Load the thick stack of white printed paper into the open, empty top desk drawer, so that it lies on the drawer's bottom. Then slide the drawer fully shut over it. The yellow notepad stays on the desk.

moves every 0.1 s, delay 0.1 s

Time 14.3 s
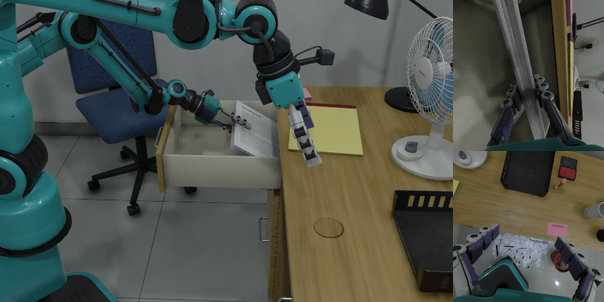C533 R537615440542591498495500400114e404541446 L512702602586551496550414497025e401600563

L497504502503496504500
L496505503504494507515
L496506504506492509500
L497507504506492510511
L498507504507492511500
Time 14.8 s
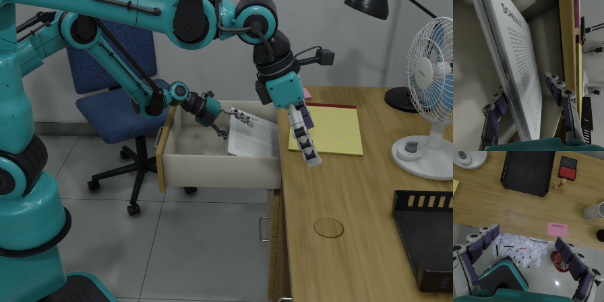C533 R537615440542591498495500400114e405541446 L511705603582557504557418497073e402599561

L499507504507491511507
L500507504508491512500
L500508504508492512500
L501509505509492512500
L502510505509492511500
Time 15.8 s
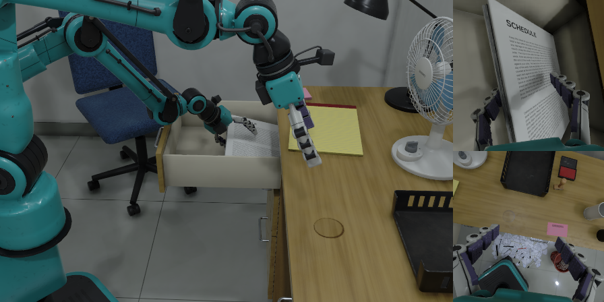C533 R537615440542591498495500400114e404541446 L511715607559574533579438496091e408601552

L482501501502499508500
L481500500501499508500
L481499500500500507500
L484498500500500506500
L489498500500500505500
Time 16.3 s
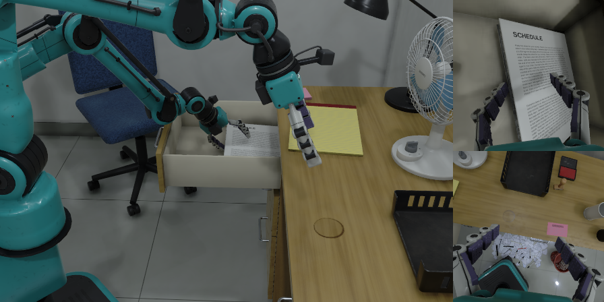C533 R537615440542591498495500400114e404541446 L505716607551579535585447496091e408599551

L493499500
hold
hold
hold
L497494500499500500496
L494489501499499500485
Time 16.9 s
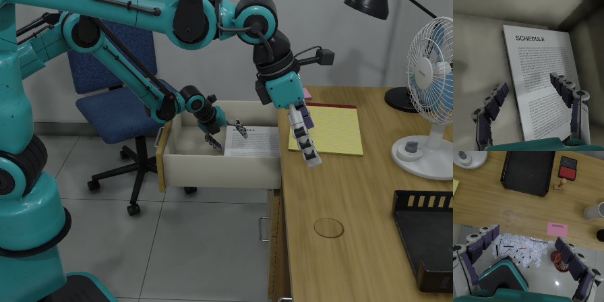C533 R537615440542591498495500400114e405541446 L503716607548580535587450496090e407598551

L487478501497498500500
L480469501496497500472
L471460500494496500500
L463455500493495501482
L454453499492495501500
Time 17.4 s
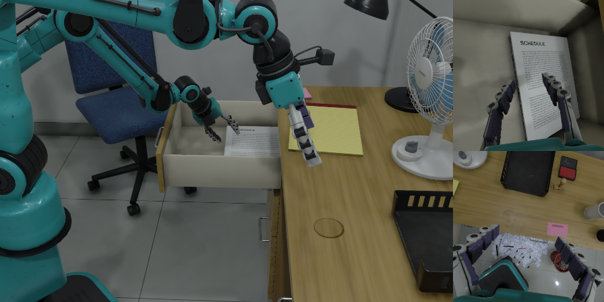C533 R537615440542591498495500400114e405541446 L497708607547582533587450500061e403589551

L447453499492495501481
L443454499492495501500
L441457499491494501483
L440462499491494501500
L437469498491493501490
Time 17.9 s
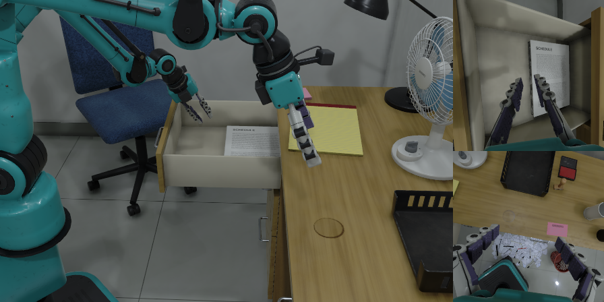C533 R537615440542591498495500400114e405541446 L477689607543586527587452512019e388568549

L434478498490493502500
L432488497490493502492
L434500498490494502500
L440511498491494501500
L453524499493496501500
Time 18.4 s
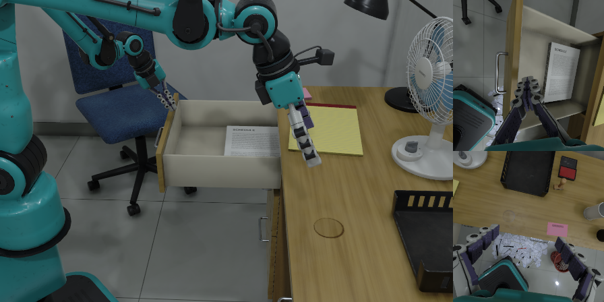C533 R537615440542591498495500400114e405541446 L450681606540590519586456527000e372556546

L467534499495497501500
R499498500 L485539499
L499538500
L512530499
L521520498500500500500
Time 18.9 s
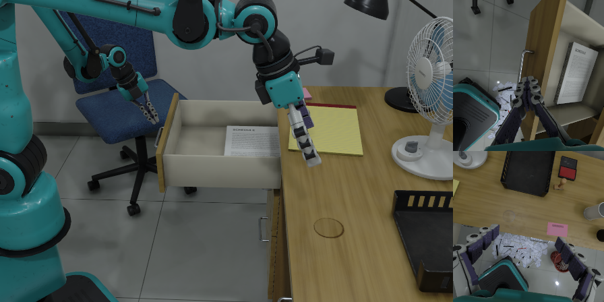C533 R537615440542591498495500400114e405541446 L438694605539591515585459533000e373561554

L531510497501500499500
L540504497501500498500
L551500497502500496500
L559500497502500495500
L563499496502500495500
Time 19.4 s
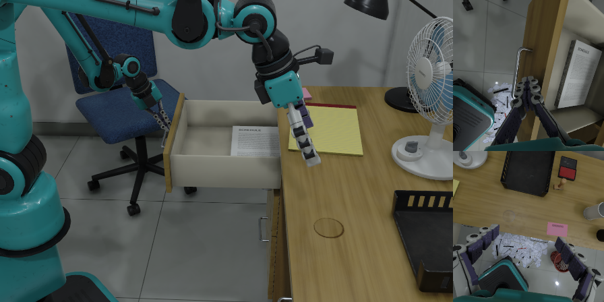C533 R537614440542591498495500400114e405541446 L451700605540590516584457533000e381568555

L563499496502500494500
L563499496502500494500
L563498496502500494500
L563498496502500494500
L563498496502501494500
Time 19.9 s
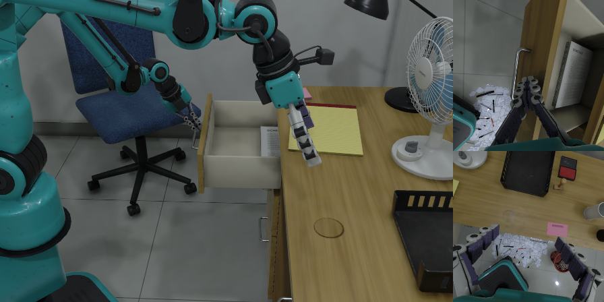C533 R537615440542591498495500400114e405541446 L476700603546587518581451532000e391575553

L563498496502501494500
L563498496502500494500
L563498495502500493500
L562498495502500493500
L559498496502500494500
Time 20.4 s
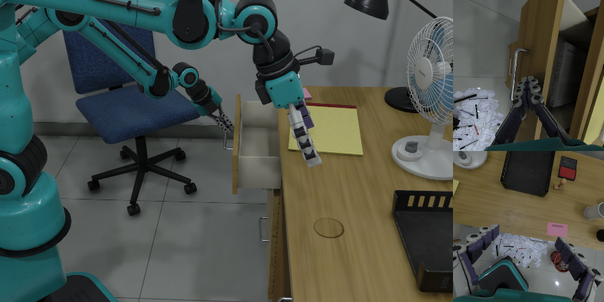C533 R537615440542591498495500400114e405541446 L503700602552583521577444530000e401585550

L555498496502500495500
L548498497
L540498497
L531498498500501498500
L523498498
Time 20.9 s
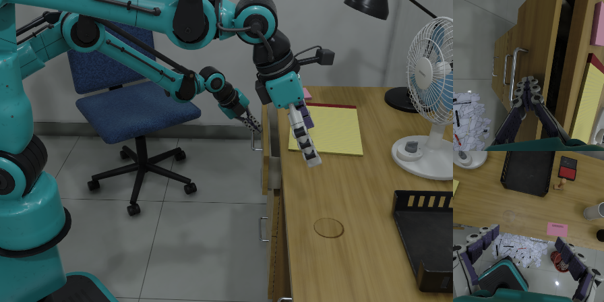C533 R537615440542591498495500400114e405541446 L525700601556580522574439529000e409598548

L517498499
L513498499
L509498499
L505498499
hold
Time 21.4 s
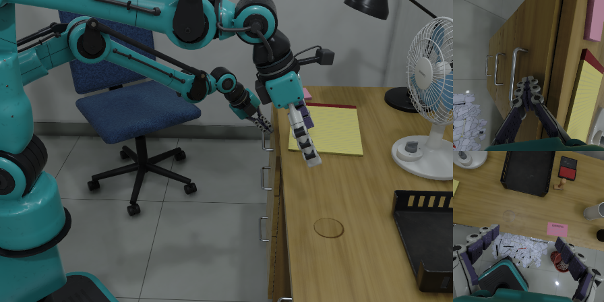C533 R537615440542591498495500400114e404541446 L533700600557579522574439528000e411604548

L502498500
hold
hold
L498497500
L493495500500500499511
L483491501
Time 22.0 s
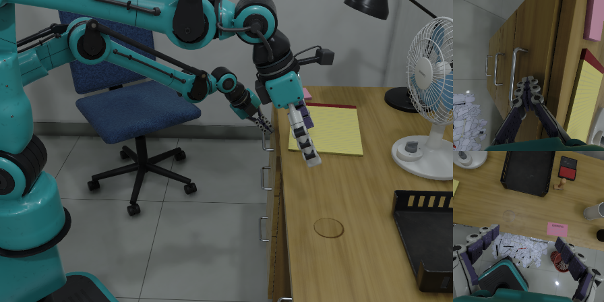C533 R537615440542591498495500400114e405541446 L533700600557579522574439528000e411604548

L471486501500499501537
L461479503499499503500
L456473502498500505540
L454468503497500507540
L453464503496500509540
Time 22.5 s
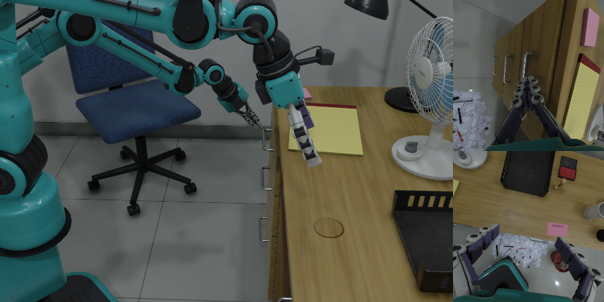C533 R537615440542591498495500400114e404541446 L520694601555581522575441529000e406592548

L455464503496500510540
L458466502496500510540
L467473502497500508540
L476480501497500506540
L487488501498500504540
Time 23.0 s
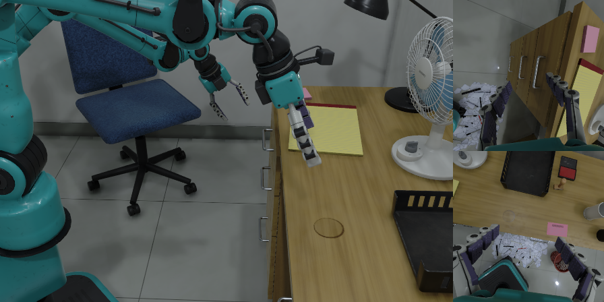C533 R537615440542591498495500400114e405541446 L504681601545588517582452532089e396577547

hold
L497497500
hold
hold
hold
